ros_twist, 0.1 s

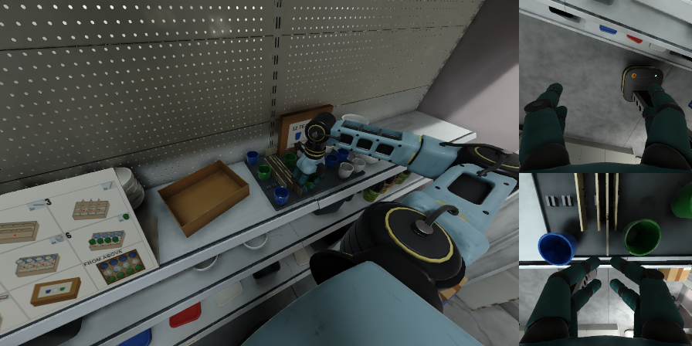R 315 -457 92, 0 0 -100, -29 -96 0, 12, tips 19 -14 131, 19 14 131, -19 14 131, -19 -14 131. L 342 440 124, 0 0 -100, 0 -100 0, 112, tips 19 66 131, 19 -66 131, -19 -66 131, -19 66 131. Base. Head -42 43. Camera 113 -55 541, 54 -49 -69, -67 -74 0

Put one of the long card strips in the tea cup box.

right_twist: {linear: {x: 0.001, y: -0.007, z: -0.095}, angular: {x: 0.00, y: 0.00, z: 0.00}}
right_gripper: {position: 0.013}
right_thumb: {thumb_x: 0.000, thumb_y: 0.000, thumb_z: 0.000}
right_index: {index_x: 0.000, index_y: 0.000, index_z: 0.000}
right_middle: {middle_x: 0.000, middle_y: 0.000, middle_z: 0.000}
right_ring: {ring_x: 0.000, ring_y: 0.000, ring_z: 0.000}
left_twist: {linear: {x: 0.000, y: 0.000, z: 0.000}, angular: {x: 0.00, y: 0.00, z: 0.00}}
left_gripper: {position: 0.112}
left_thumb: {thumb_x: 0.000, thumb_y: 0.000, thumb_z: 0.000}
left_index: {index_x: 0.000, index_y: 0.000, index_z: 0.000}
left_middle: {middle_x: 0.000, middle_y: 0.000, middle_z: 0.000}
left_ring: {ring_x: 0.000, ring_y: 0.000, ring_z: 0.000}
cmd_vel: {linear: {x: 0.000, y: 0.000}, angular: {z: 0.00}}
head: {pan: 0.00, tilt: 0.00}
